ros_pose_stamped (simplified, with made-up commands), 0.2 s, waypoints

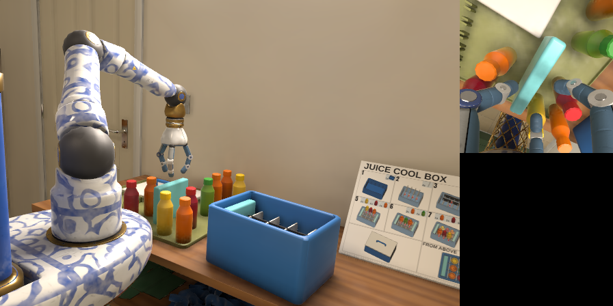R 510 149 179, 0 0 -100, 1 -100 0, 54, tips 0 -35 146, 30 17 147, -30 17 147. Base. Camera -398 -620 493, 84 51 -20, 53 -85 6
pose: {position: {x: 0.5096, y: 0.1489, z: 0.1794}, orientation: {x: -1.000, y: -0.006, z: -0.001, w: 0.001}}
gripper: {position: 0.0539}
thumb: {thumb_x: 0.0000, thumb_y: -0.0349, thumb_z: 0.1463}
index: {index_x: 0.0303, index_y: 0.0172, index_z: 0.1466}
middle: {middle_x: -0.0304, middle_y: 0.0174, middle_z: 0.1469}
base: {forward: 0.0000, left: 0.0000, turn_left: 0.000}

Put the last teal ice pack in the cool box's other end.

pose: {position: {x: 0.5093, y: 0.1471, z: 0.1492}, orientation: {x: -1.000, y: -0.006, z: -0.003, w: 0.001}}
gripper: {position: 0.0542}
thumb: {thumb_x: 0.0000, thumb_y: -0.0349, thumb_z: 0.1462}
index: {index_x: 0.0298, index_y: 0.0176, index_z: 0.1467}
middle: {middle_x: -0.0307, middle_y: 0.0177, middle_z: 0.1469}
base: {forward: 0.0000, left: -0.0001, turn_left: 0.000}
